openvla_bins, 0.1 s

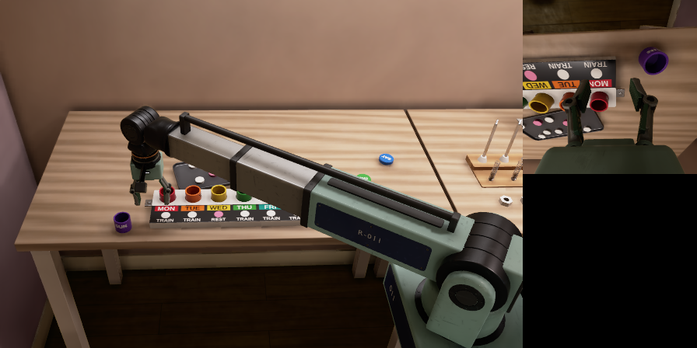R -279 64 1329, -2 77 64, -100 2 -6, 61. Base. Camera 1842, 3 -77 -64

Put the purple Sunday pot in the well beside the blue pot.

116 131 127 128 128 128 162 128 128 128
